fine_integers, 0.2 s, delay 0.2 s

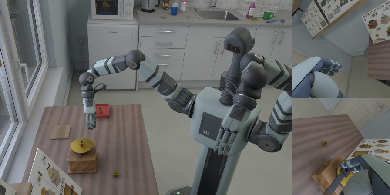R 342 -544 198, -9 -8 -99, 66 74 -12, 81, tips 13 -19 99, 18 81 107, 3 97 103, -11 95 100. L 452 109 505, 0 0 -100, -100 0 0, 81, tips 13 10 103, 18 -89 104, 3 -89 105, -11 -90 102. Base. Camera 1088 230 1023, -71 -45 -54, -57 82 7
34168,-54363,19778,-10950,-28808,1610,8060,1317,-1859,9863,1812,8126,10666,299,9670,10298,-1112,9469,9966,45220,10934,50473,22211,-22211,-35,8060,1262,1030,10331,1774,-8901,10427,338,-8950,10526,-1055,-9013,10209,0,0,0

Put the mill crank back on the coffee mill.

41859,-54460,19372,-11043,-28739,1727,7997,919,-1574,9961,1711,7914,10669,385,8565,10544,-1069,8839,10167,45200,10907,50485,22205,-22205,-34,8060,1262,1030,10331,1774,-8901,10427,338,-8950,10526,-1055,-9013,10209,-1,0,-2
